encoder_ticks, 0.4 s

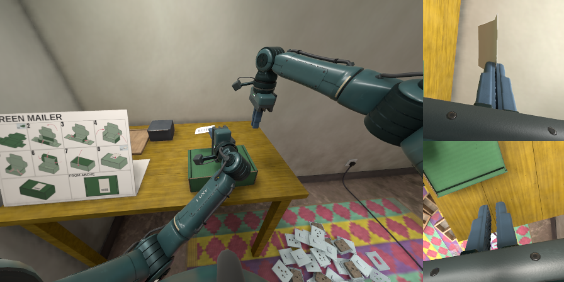R joints 105 13 -95 52 102 -97 -58, 594 -107 980, 2 2 -100, 99 12 2, 9. L joints 29 -10 -41 98 -61 -79 139, 571 53 951, 92 39 -8, 9 -1 100, 0. Torso joints 288. Base. Camera 117 9 1233, 81 8 -58, 10 -100 0
3242,2199,973,2636,3211,948,1385,9,2381,1933,1581,3166,1354,1153,3629,0,288,0,0,2048

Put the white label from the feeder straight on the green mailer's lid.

3238,2172,978,2641,3210,953,1406,9,2389,1886,1502,3128,1294,1053,3625,0,288,0,0,2048
